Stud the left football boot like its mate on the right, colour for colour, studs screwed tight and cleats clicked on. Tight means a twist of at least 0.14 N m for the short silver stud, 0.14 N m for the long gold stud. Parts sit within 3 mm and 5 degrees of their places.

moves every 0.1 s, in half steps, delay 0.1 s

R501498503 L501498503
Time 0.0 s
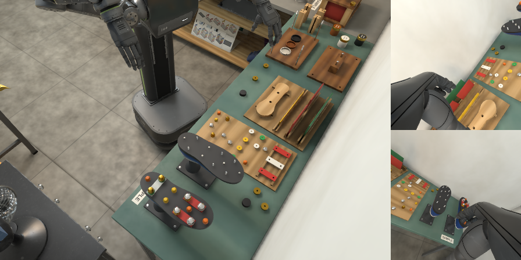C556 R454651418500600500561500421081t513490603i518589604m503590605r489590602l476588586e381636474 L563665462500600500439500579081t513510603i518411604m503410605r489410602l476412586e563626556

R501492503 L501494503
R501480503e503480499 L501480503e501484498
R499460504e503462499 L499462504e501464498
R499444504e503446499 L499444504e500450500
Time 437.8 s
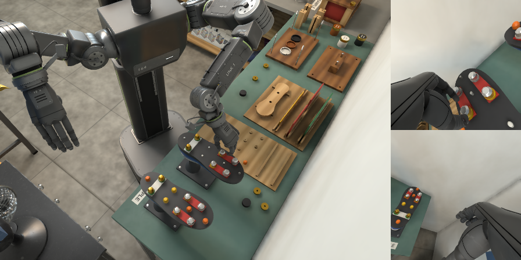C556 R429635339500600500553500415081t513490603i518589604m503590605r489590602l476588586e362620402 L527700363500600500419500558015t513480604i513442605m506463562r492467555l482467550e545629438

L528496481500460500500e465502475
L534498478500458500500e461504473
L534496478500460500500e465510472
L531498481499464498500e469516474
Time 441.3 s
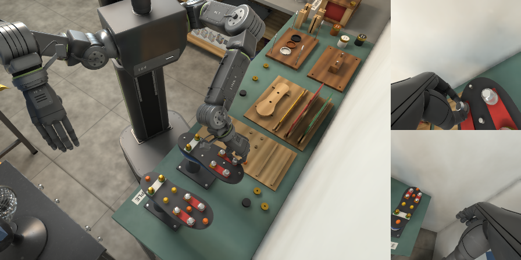C556 R429635339500600500553500415081t513490603i518589604m503590605r489590602l476588586e362620402 L536704356500600500407500537005t513474604i514449605m506463556r492466550l482467545e539633432

L501498504500538500500t500495499i500504499m500499498r499499499l500499499e535504520
L501498504500538503500t500496499i500503499m500499500e542514521
L501498504500538503500t500495499i501504499m500500501r500498500e548524522
L503498503498538501500t499496499e547528520
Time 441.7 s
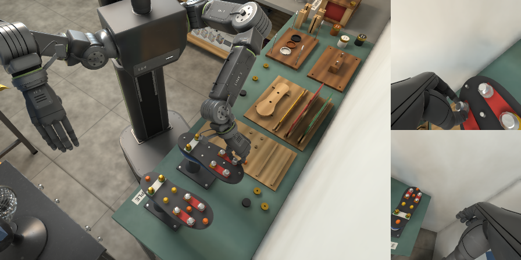C556 R429635339500600500553500415081t513490603i518589604m503590605r489590602l476588586e362620402 L536704357500600500417500556007t515474604i513448605m506462554r491466549l482466544e544632435

L501498502500538500500t498494498i501506498
L501498502500538500500t497494498
L503498503500538500500t497490497i501510497
L501498504498538501500t499477491i504521491m500500501l500500501
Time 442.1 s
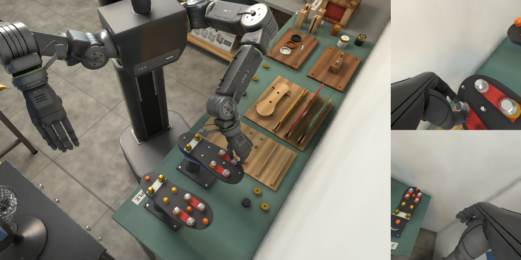C556 R429635339500600500553500415081t513490603i518589604m503590605r489590602l476588586e362620402 L536704356500600501432500573007t515475604i513448605m506463555r492464549l482466544e551636439

L501498504498538501500t502465482i507532481
L503498503498534501500t502463479i508535477m500500499r499500499l500500499
L501498502500532500500i508535477
L501498502500530500500m500499498
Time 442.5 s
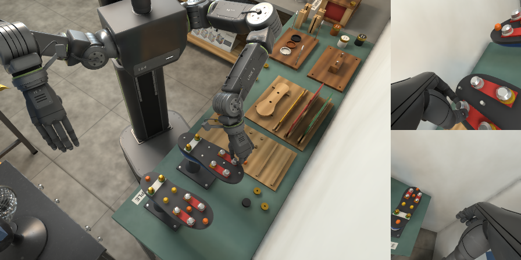C556 R429635339500600500553500415081t513490603i518589604m503590605r489590602l476588586e362620402 L536704357500600500448500586004t516473604i513449604m506463555r491464548l482466544e556637442

L501498502500528500500t500464479r500499499l500499499
L503498503500528500500
L501498502500528500500
L501498502498528501500e511506509
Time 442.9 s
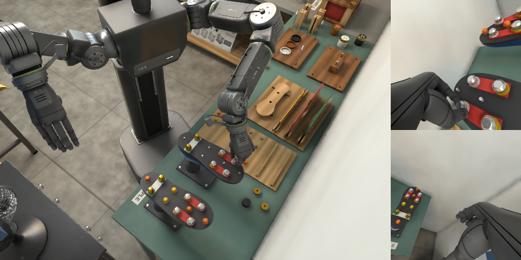C556 R429635339500600500553500415081t513490603i518589604m503590605r489590602l476588586e362620402 L536704357500600500463500593004t517472604i513449605m506462553r491464547l482465543e558638444

L503498503498528501500
L503498503498528501500
L501498502500528500500
L501498502500528500500t498464479i508536476
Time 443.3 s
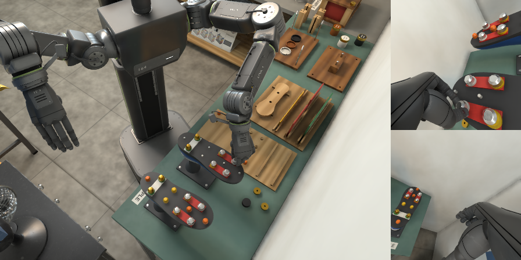C556 R429635339500600500553500415081t513490603i518589604m503590605r489590602l476588586e362620402 L537704357500600500478500598004t518472604i513449605m506462553r491464547l482465543e560639446

L501498502500528500500
L501498502500528500500
L501498502500528500500t497464479
L501498502500528500500
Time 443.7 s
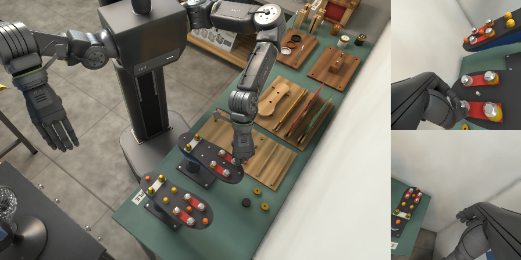C556 R429635339500600500553500415081t513490603i518589604m503590605r489590602l476588586e362620402 L537704356500600500494500600004t518472604i513449605m506462553r491464547l482465543e562641448

L501498502498528501500
L501498502498528501500t496464479
L501498502500528500500
L501498502500522500500
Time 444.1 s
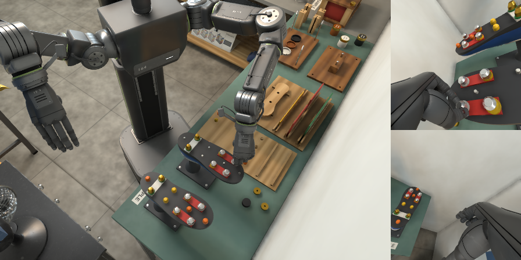C556 R429635339500600500553500415081t513490603i518589604m503590605r489590602l476588586e362620402 L537704356500600500510500600004t518472604i513449605m506462553r491464547l482465543e564644449

L501498502500518500500t495464479
L501498502500512500500
L501498502501510502500
L501498502500510500500
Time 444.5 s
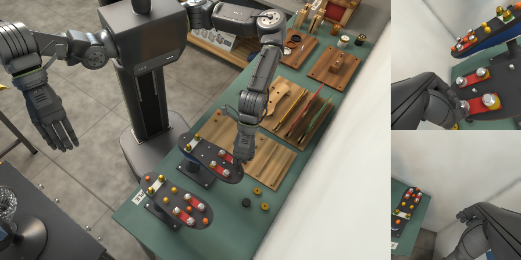C556 R429635339500600500553500415081t513490603i518589604m503590605r489590602l476588586e362620402 L537704356500600500519500598004t518472604i513449605m506462553r491464547l482465543e565647449

L501498502500512500500t494464479
L501498502500516500500
L501498502500520500500t493464479i507537475e500510497
L501498502500520500500
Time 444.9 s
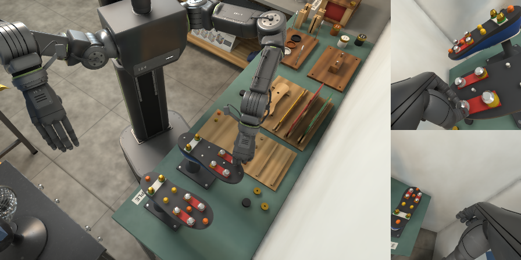C556 R429635339500600500553500415081t513490603i518589604m503590605r489590602l476588586e362620402 L537704356500600500526500596004t518472604i513449605m506462553r491464547l482465543e565648449

L500498503498516501500
L501498502498514501500
L501498502500512500500
L501498502500510500500
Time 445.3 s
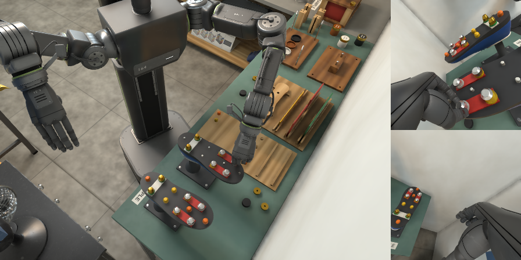C556 R429635339500600500553500415081t513490603i518589604m503590605r489590602l476588586e362620402 L537704356500600500535500594004t517472604i513449605m506462553r491464547l482465543e566650449

L501498502500510500500
L501498502501510502500
L501498502501510502500
L501498502500510500500
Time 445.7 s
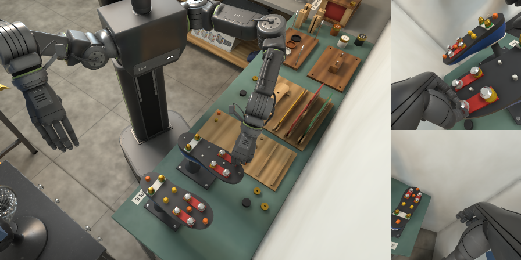C556 R429635339500600500553500415081t513490603i518589604m503590605r489590602l476588586e362620402 L537704356500600500540500592004t517472604i513449605m506462553r491464547l482465543e566651448

L501498502500510500500
L500498503500510500500
L495498504501512502500t509468481i507535478
L496496514502516499500t509489494i506531479m500501500
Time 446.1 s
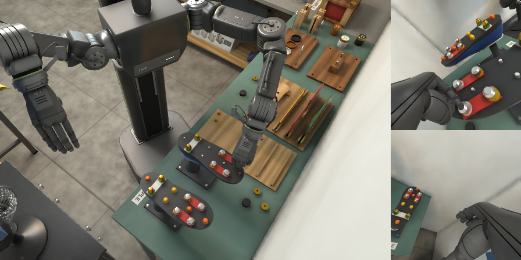C556 R429636338500600501553500415081t513490603i518589604m503590605r489590602l476588586e362620402 L537705354500600500545500589000t507450593i515456603m506461552r491464547l482465543e565653448

L500494518500522500500t509489494i506528480
L500496518500522500500
Lt509488492i507530478
hold
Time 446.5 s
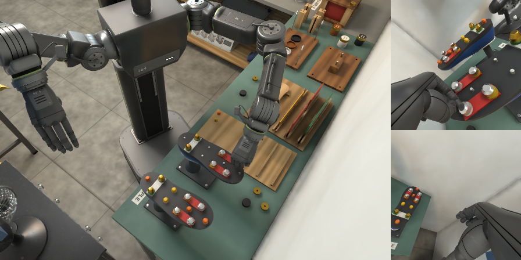C556 R429635339500600500553500415081t513490603i518589604m503590605r489590602l476588586e362620402 L537705354500600499554501584000t508450595i514456603m506461553r491464547l482465543e565655447

hold
Lt508491495i506527482m500500499r500499498l500500499
L501496507500500500500t507498499i505520489m500499498
Lt506505502i503513495l500499498
Lt505512505i502505500m500500498r500499498
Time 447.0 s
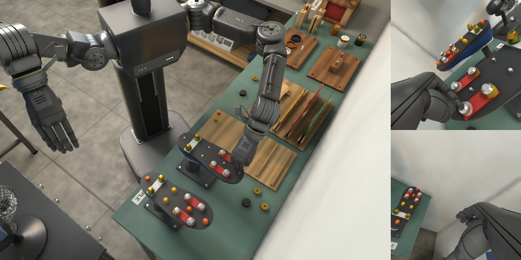C556 R429635339500600500553500415081t513490603i518589604m503590605r489590602l476588586e362620402 L537705354500600499555500583000t507451595i514456603m506460553r491463546l481464542e565656447

Lt503517506i498499501m500501499r500500499
L501500510500500500500t500514505i493500500m500502501r500501502l501501502
L501502507t502509504i498505498m500503504r500501504l501502503
L501502507t504497500i502518492r500501504l501502503
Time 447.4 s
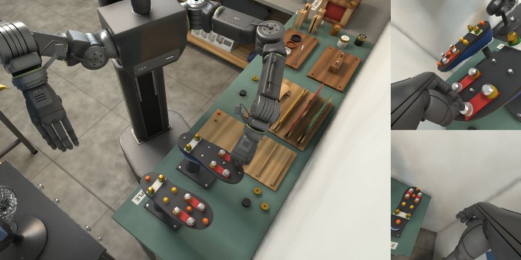C556 R429635339500600500553500415081t513490603i518589604m503590605r489590602l476588586e362620402 L537704354500600498555501583000t510458598i516451606m506461551r492463545l481464541e565656447

L501498507t504493498i503522489r500500501
L501492507t504498501i497515492m500499499r500500499l500499500
L502482509t501503503i493509496l500499499
L505476509t502506504i497507497m500499498
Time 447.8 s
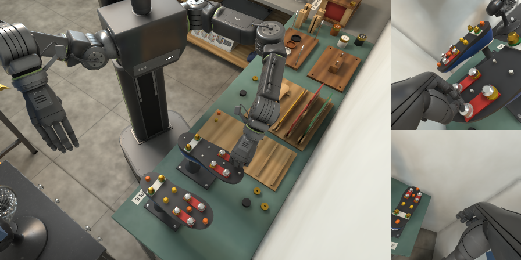C556 R429635339500600500553500415081t513490603i518589604m503590605r489590602l476588586e362620402 L536704354500600499556501583000t511455598i518455605m506463555r492464548l482466544e565655446

L504478507t503507504i497503499
L500484503t505504502i500503499m500501500
Lt504505504i499499502m499501510r500502508l501502507
Li499500502
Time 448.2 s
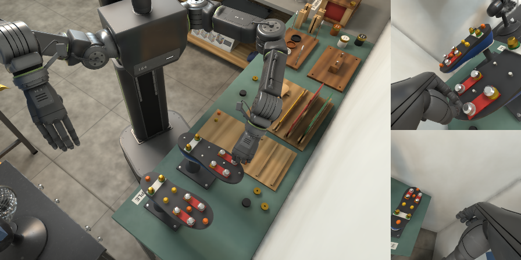C556 R430635339500600500553500415081t513490603i518589604m503590605r489590602l476588586e362620402 L537700355500600499555501583000t508460601i515458604m506462553r492464548l482465543e565654447

Lt505503503i500501500m500500507
Lt504500500i501505498r500500501l500500501
L500498506t503499499i500504499
L496496511501500502500t502505500i499496500
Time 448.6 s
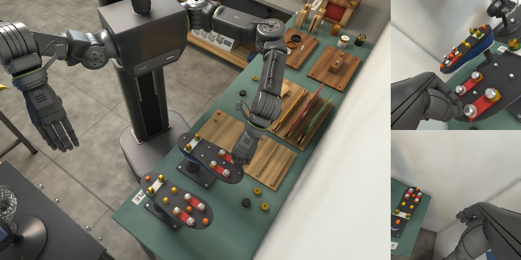C556 R429635339500600500553500415081t513490603i518589604m503590605r489590602l476588586e362620402 L537700355500600499555501583000t510465604i514456605m505463562r492466555l483467550e565654447

L496494514t503512501i499488501
Lt502514501i499485500r500500501
hold
hold
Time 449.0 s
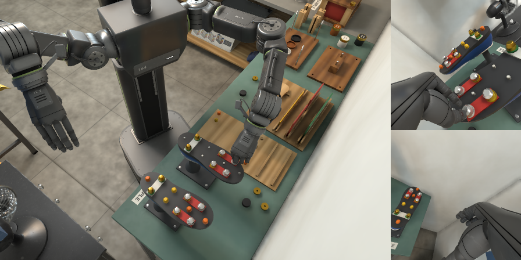C556 R429635339500600500553500415081t513490603i518589604m503590605r489590602l476588586e362620402 L536699356500600499555501583006t513475605i513448607m505463562r492466555l482467550e565654448

hold
hold
hold
hold
L498510504
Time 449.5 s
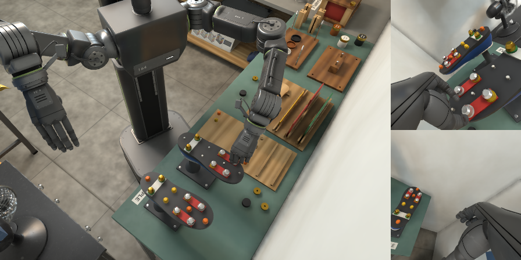C556 R429635339500600500553500415081t513490603i518589604m503590605r489590602l476588586e362620402 L536699356500600500555500583015t513480605i513441606m506463562r492466556l482467550e566653448

L500520503
L500528503
L500528503
L500520503
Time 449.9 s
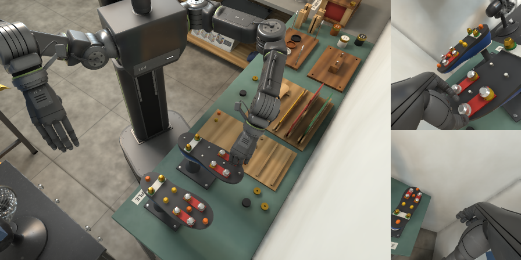C556 R429635339500600500553500415081t513490603i518589604m503590605r489590602l476588586e362620402 L536702356500600500555500583015t513480605i513441606m506463562r492466556l482467550e566655447

hold
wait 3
Li500501500
hold
L500498503500480500500t500499500
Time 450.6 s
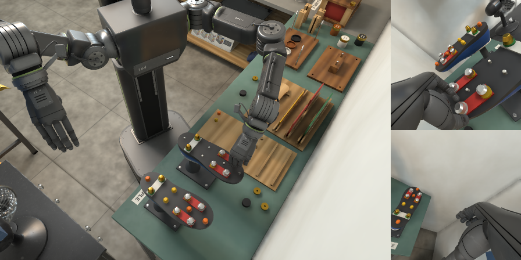C556 R429635339500600500553500415081t513490603i518589604m503590605r489590602l476588586e362620402 L536704356500600500555500583015t513480605i513441606m506463562r492466556l482467550e566656447

L501498502502444499500
L500498503502412499500e491428508
L500496503500394500500
L498496504497386500500
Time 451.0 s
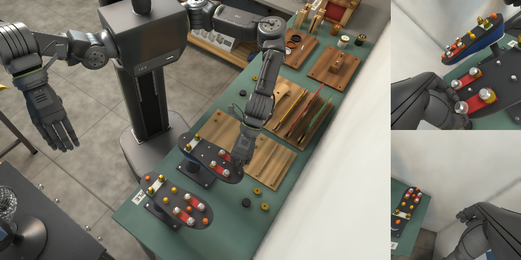C556 R429635339500600500553500415081t513490603i518589604m503590605r489590602l476588586e362620402 L536705356501600501533499594014t513479605i513442606m506463562r492466556l482467550e566651448

L500496503497384500500e454434471
L501496502497382500500
L503498500497382500500
L501498502499382498500e430480441
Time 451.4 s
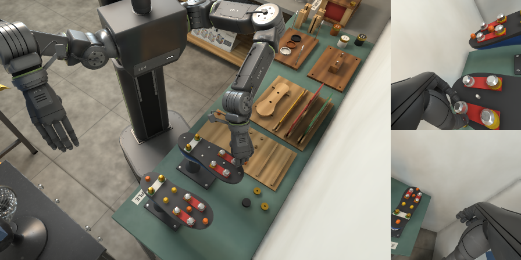C556 R429635339500600500553500415081t513490603i518589604m503590605r489590602l476588586e362620402 L536704357500600501469499595014t513479605i513442606m506463562r492466556l482467550e559639445

L501498502499382498500
L500496503499402498500
L498496504499438498500
hold
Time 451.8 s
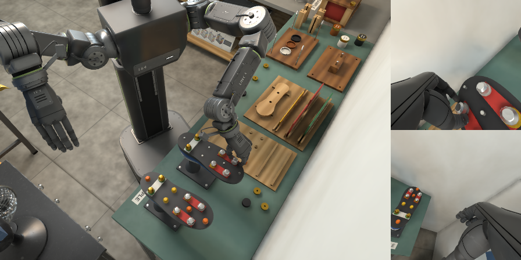C556 R429635339500600500553500415081t513490603i518589604m503590605r489590602l476588586e362620402 L536704356499600500418500557014t513479605i513442606m506463562r492466556l482467550e549637436

hold
hold
hold
L500500503t500496500i500504500
